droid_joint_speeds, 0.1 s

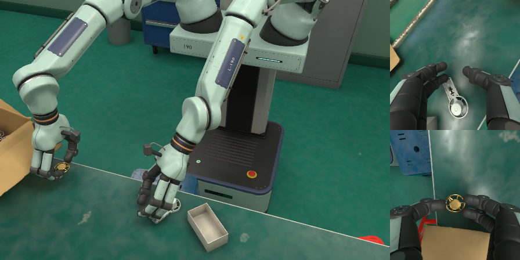R joints 2 76 -27 34 -15 79 -32, 803 -344 34, 3 -1 -100, 100 -4 3, 33, tips 0 -30 158, 15 26 160, -15 26 160. L joints -24 75 -23 67 61 17 -11, 846 -63 34, 53 -36 -77, -75 -62 -23, 33, tips 0 29 177, 15 -27 178, -15 -27 178. Torso joints 497. Camera 1340 233 772, -72 -24 -65, -32 95 0

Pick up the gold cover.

[0.01, 0.03, 0.00, -0.05, -0.01, 0.03, -0.01, 0.81, 0.000, 0.000, 0.000, 0.000, 0.000, 0.000, 0.000, 0.000, 0.000, 0.05, -0.33, 0.14, 0.36, 0.00, -0.10, -0.16, 0.78, 0.000, 0.000, 0.000, 0.000, 0.000, 0.000, 0.000, 0.000, 0.000, 0.000]
